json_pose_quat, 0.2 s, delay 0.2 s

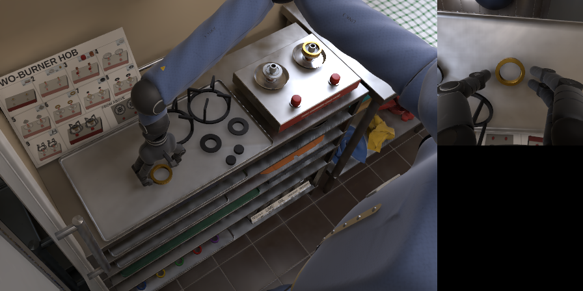R 686 85 41, 0 0 -100, 20 98 0, 78, tips 0 -51 177, 15 49 178, -15 49 178. Base. Camera 143 457 1229, 34 -40 -85, -71 -70 4
{"arm": {"position": [0.686, 0.085, 0.041], "rotation": [0.001, 0.098, 0.995, 0.000], "gripper": 0.078, "thumb": [0.000, -0.051, 0.177], "index": [0.015, 0.049, 0.178], "middle": [-0.015, 0.049, 0.178]}, "base": [0.000, 0.000, 0.000]}

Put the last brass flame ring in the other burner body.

{"arm": {"position": [0.685, 0.085, 0.027], "rotation": [0.002, 0.098, 0.995, 0.000], "middle": [-0.015, 0.050, 0.178]}}
